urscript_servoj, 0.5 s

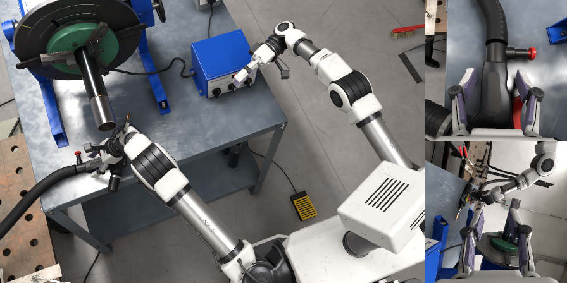R joints 109 -10 41 79 -100 142, 649 59 253, -39 91 -16, -27 5 96, 40. L joints 115 23 76 -82 -48 -53, 631 594 23, 7 71 -70, 99 -10 0, 64. Torso joints 705. Camera 15 404 1386, 37 -15 -92, -35 -94 1
servoj([1.9035, -0.1716, 0.7110, 1.3841, -1.7509, 2.4763]) # right
rq_move(148) # right
servoj([2.0100, 0.4058, 1.3224, -1.4392, -0.8435, -0.9287]) # left
rq_move(85) # left
set_torso([0.705])

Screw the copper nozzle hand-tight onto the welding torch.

servoj([1.9089, -0.1726, 0.7221, 1.3842, -1.7498, 2.4701]) # right
servoj([2.1154, 0.4015, 1.4586, -1.5497, -0.9264, -0.8274]) # left
